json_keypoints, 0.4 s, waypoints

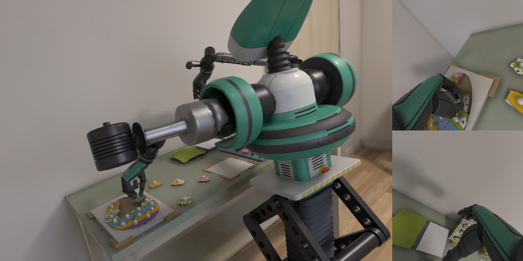R 603 -48 1122, 0 0 -100, 100 0 0, 96, tips 15 -12 123, 21 106 124, 4 106 125, -13 107 122, -28 104 102. L 362 421 892, 0 -1 -100, -37 -93 1, 6, tips 15 -37 124, 23 -57 125, 7 -58 125, -10 -41 61, -21 -40 56. Base. Camera -553 618 1354, 85 -44 -28, -50 -85 -17
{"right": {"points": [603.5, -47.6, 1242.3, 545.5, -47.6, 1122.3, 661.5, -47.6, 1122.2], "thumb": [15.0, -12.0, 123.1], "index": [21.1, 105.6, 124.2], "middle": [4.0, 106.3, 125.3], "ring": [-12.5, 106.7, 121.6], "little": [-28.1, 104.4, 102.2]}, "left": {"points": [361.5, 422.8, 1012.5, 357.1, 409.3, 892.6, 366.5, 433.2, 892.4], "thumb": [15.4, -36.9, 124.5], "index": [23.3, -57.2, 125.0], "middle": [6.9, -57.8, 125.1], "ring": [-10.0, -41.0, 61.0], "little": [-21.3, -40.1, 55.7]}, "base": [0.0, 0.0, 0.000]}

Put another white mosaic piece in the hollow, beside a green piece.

{"right": {"points": [603.7, -47.5, 1242.2, 545.6, -47.6, 1122.2, 661.6, -47.6, 1122.1]}, "left": {"points": [360.9, 419.7, 1002.3, 357.4, 408.3, 882.5, 364.8, 426.9, 882.2], "thumb": [15.5, -41.9, 123.0], "index": [22.9, -55.4, 124.4], "middle": [6.7, -54.8, 123.8], "ring": [-10.1, -41.2, 60.7], "little": [-20.9, -40.1, 55.8]}, "base": [-0.1, 0.1, 0.000]}
